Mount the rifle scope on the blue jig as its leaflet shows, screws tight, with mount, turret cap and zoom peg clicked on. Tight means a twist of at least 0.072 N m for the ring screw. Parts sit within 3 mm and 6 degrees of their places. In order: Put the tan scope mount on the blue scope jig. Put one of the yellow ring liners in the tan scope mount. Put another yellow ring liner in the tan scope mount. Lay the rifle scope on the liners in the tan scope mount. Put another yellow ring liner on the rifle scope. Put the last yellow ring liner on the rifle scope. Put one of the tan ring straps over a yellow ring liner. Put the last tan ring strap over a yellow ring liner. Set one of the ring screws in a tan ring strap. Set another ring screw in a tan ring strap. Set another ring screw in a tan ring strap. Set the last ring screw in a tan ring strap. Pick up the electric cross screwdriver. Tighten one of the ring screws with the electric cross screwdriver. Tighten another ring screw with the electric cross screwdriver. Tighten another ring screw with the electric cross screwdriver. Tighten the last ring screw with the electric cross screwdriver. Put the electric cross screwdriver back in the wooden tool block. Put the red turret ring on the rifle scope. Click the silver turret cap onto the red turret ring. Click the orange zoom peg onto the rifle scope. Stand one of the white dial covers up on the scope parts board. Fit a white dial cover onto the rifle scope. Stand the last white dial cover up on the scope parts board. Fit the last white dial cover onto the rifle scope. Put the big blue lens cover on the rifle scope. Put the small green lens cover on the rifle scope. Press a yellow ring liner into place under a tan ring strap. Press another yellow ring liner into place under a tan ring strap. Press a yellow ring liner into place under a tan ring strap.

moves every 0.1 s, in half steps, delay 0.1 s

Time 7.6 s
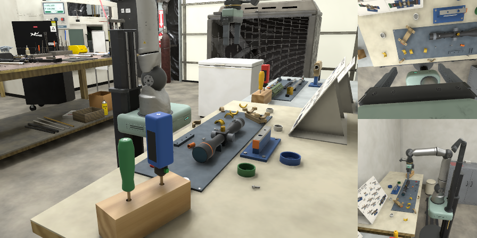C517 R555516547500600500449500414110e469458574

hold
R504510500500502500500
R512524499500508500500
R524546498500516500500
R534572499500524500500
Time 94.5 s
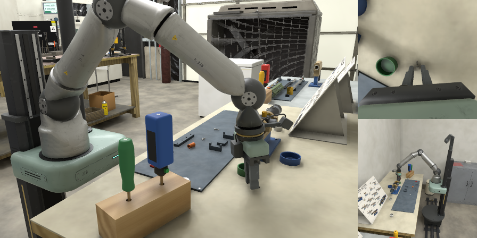C517 R548596410510599501514500401018e467488424

hold
hold
hold
R500500500500500500481
hold
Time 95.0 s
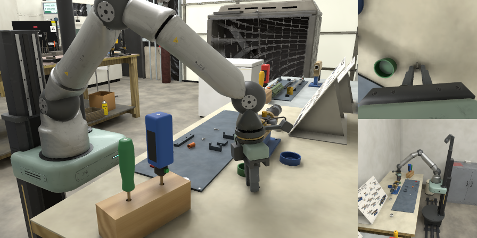C517 R548597410510599501513500401018e468488423

hold
hold
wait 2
R500482500
R500466500500498500500
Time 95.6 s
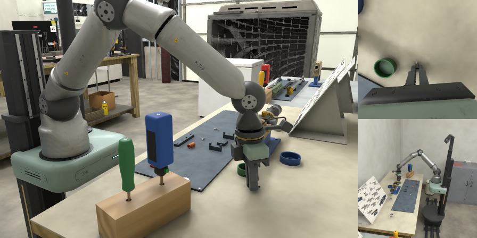C517 R548597410510599501513500401008e468488423

R502460504498496500500
R503458510494492497500
R508438527486482495500
R514416541476470494500
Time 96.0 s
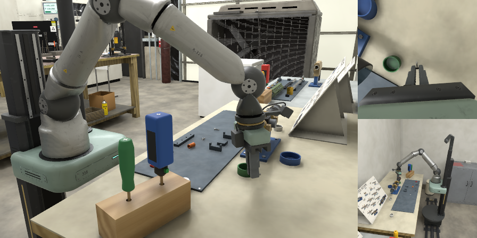C517 R548587411512599498518496402008e465485426

R519406554470462493500
R520406562464456495500
R522420570458452496500
R523440576454448498500
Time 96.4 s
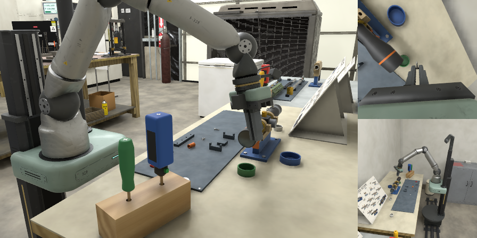C517 R553567424520596479546472415008e459475439

R525464579450446501500
R527480583447448505500
R528488587445448509500
R526488585443450513500
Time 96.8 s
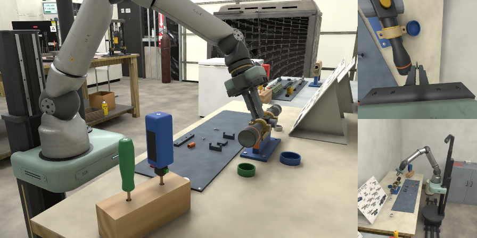C517 R558560442531584454574449456008e459472454

R526488587440454517500
R528488587438458518500
R528488587436462522500
R526492589435464526500
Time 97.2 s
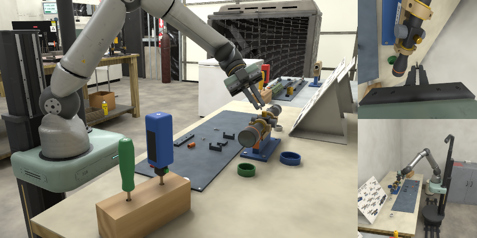C517 R565557461540562433588453508008e467476467

R524500589435470528500
R522510584437474528500
R520528572445480525500
R515540554458486520500e541564552
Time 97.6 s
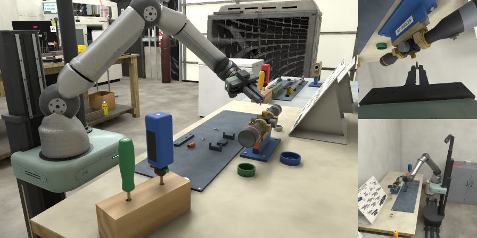C517 R570558480546536419589485544008e477487483

R511540533475492512500
R505530512489498505500
R500516502496498502500
hold
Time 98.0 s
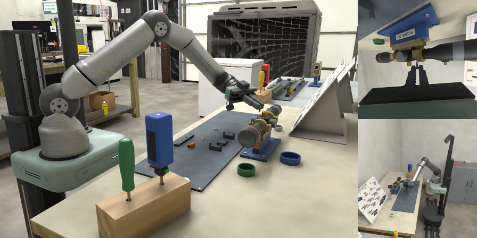C517 R572565486547526416587500549008e484498492

hold
hold
hold
R500502500496502498500
R502504500490502495500
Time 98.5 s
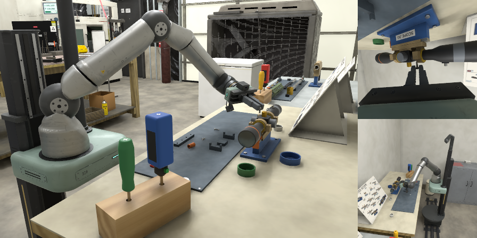C517 R572565486548526416587500550008e484498492

R502508500
R500510500
R500510500
R500512500
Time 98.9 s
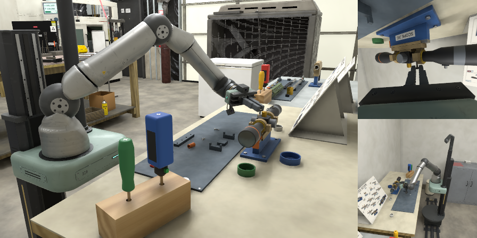C517 R572567486548521415587500549008e485501493

R500512500
R500508500
hold
hold
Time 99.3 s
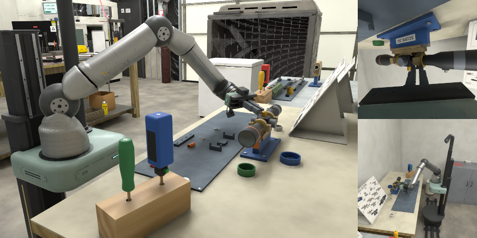C517 R572569486548521415587500549008e485502494

hold
R498500498500500500510
R498500498500500500507
hold
hold
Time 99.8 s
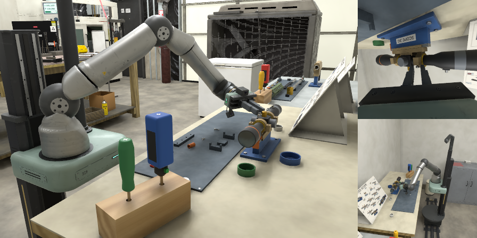C517 R572569486548521415587500549015e485502494

R500500504
R490496517
R483492529
R484492527506502497500
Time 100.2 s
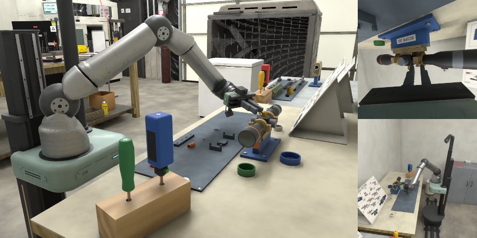C517 R570569488548521415587500549015e485502494

R484498521515504493500
R480504518532508483500
R474510522549514474500
R470514523559522469500
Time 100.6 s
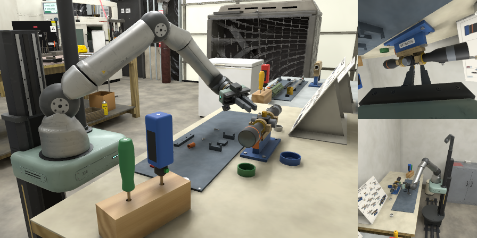C517 R566569493547531417588483544015e483499495

R470518525565528468500
R468520525565532468500e487468465
R468518525565536470503
R468518525565540474500
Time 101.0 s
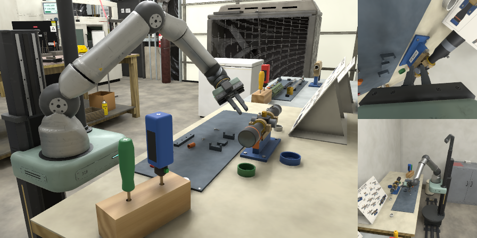C517 R559573498541558429585448507015e479491489

R468518525564544478500
R468516525560548481500
R467516527560552485500
R465516529557554489500
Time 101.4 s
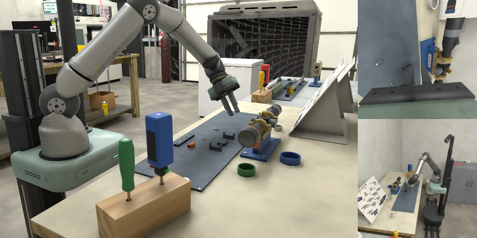C517 R552576504532580450568444454018e475485482

R465514527555556491500
R465514529555558495500
R465512529552560501500
R467512527548560506500
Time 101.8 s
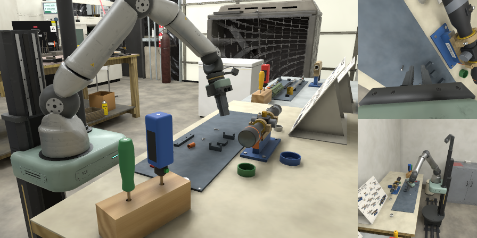C517 R544580511521595475535469411018e472480475

R470510525543556508500
R478508518533544507500
R487504513522528506500
R493504507510514505500
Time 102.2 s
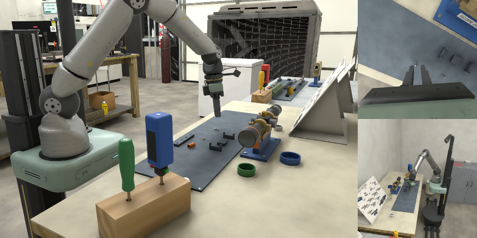C517 R539581516511599497499497400018e470478470

hold
hold
hold
R494510499500500500500
R490522501500502500500
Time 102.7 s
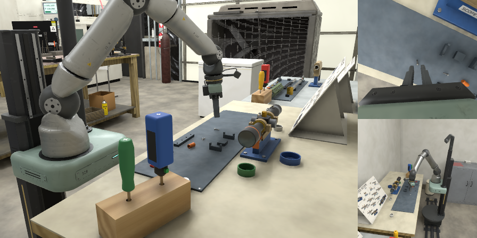C517 R538582516510600499495500400018e470478469

R490536501500504500500e510510501
R490548501e516514501
R492548499500502500500
R498540502
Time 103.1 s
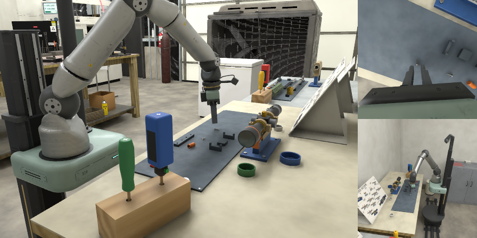C517 R536589516510600499493500400018e472480469

R502526500
R502516500
R500506500
hold
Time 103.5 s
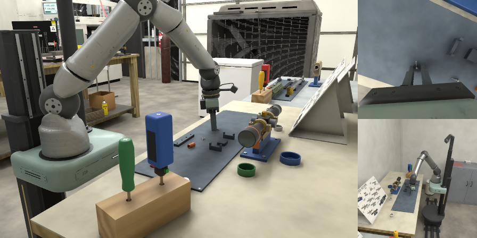C517 R536596516510600499493500400018e475483471

hold
hold
R500500502500500500482
hold
R500500500
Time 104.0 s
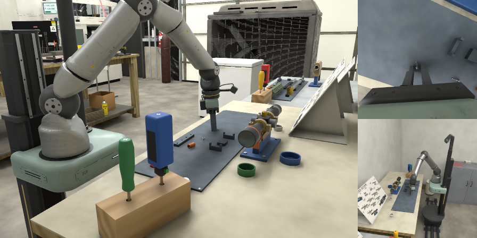C517 R536596516510600499493500400018e475483471

hold
hold
hold
R500482500
R500466500
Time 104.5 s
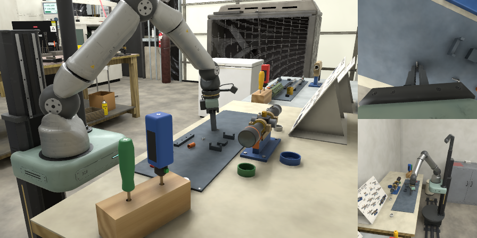C517 R536596516510600499493500400008e475483471

R503468494496494498500
R505480486490486497500
R512478473480472496500
R518472459468456493500
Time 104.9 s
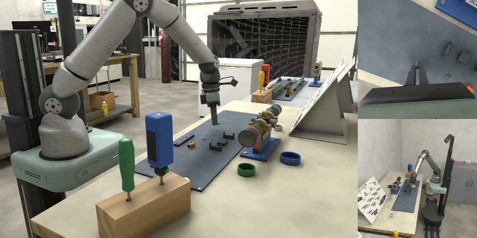C517 R537589514512599495501495400008e472480470

R523472450460446494500
R525470446454442496500
R527470444452440500500
R527470446449442503500
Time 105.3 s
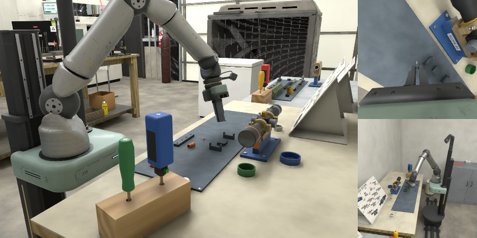C517 R542583503522594472540465415008e470478472

R527470444447444507500
R525468446447446511500
R525468446447450513500
R525468446444452517500
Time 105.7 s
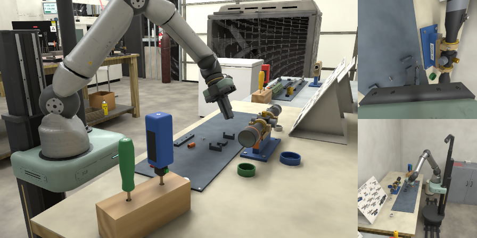C517 R548576491532580449571444458008e469478475

R525468446442454521500
R525466448440458525500e510510505
R525466448439462527500
R525466448437466528500
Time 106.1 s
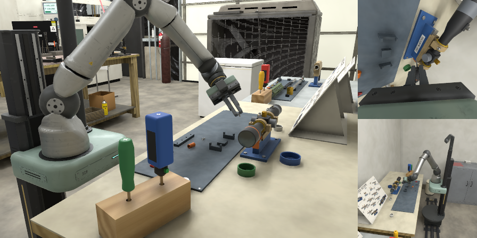C517 R553568479541559431587451509008e470480476

R523468450437470530500
R522472452439474531500
R518486457449480528500
R513504469462486523500
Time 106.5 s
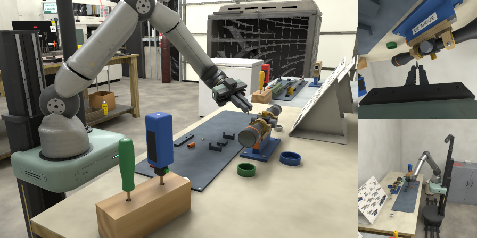C517 R558562468546534418589485544008e473482478

R509516485477492512500
R505520494489498505500
R500514498
hold
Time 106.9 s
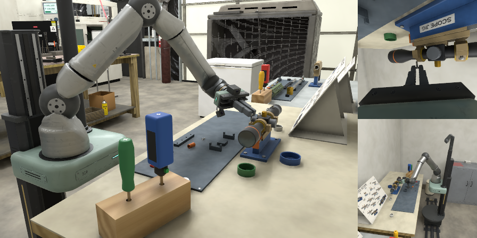C517 R560565465547526416587501549008e477486480

hold
hold
R500502500
R502502500496498498500
R502504500494498495500
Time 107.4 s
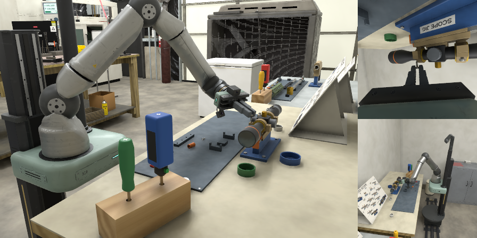C517 R560565465548526416587500549008e477486480

R500508500
R500510500
R500512500
R500512500
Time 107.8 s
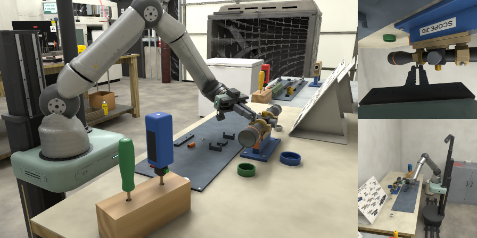C517 R560567465549523416587500550008e478488481

R500512500
hold
hold
R500502500
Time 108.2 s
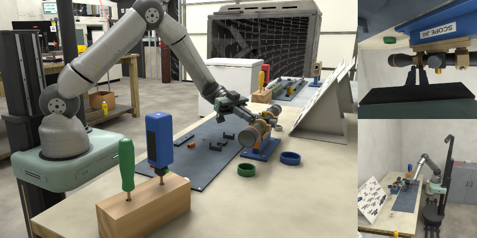C517 R560569465549523416587500550008e479489482

hold
R500500500500500500510
R500500500500500500507
hold
R495496512
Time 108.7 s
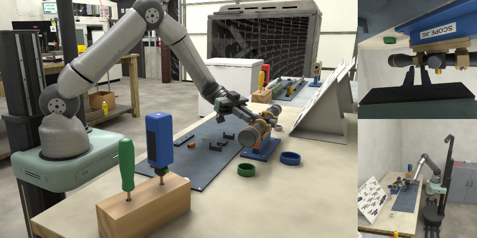C517 R560569465549523416587500550015e479489482

R486492527
R481488528
R486486517504500498500
R487486511518500498500
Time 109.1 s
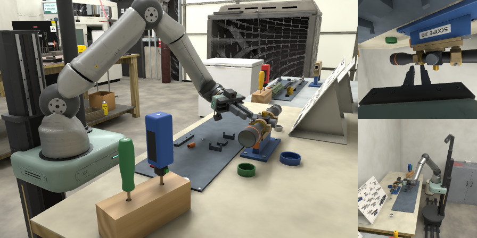C517 R557568469549523416587500550015e478488483

R481486512535500495500
R471498513551502493500
R465516515565504492500
R464524517573506495500
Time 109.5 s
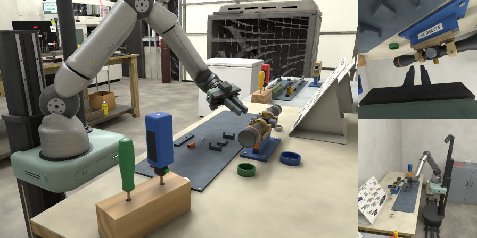C517 R553566472550541424586484548015e470480478

R464524519573506497500
R462524521575510497500
R460524520574512499504
R460522520574514503500
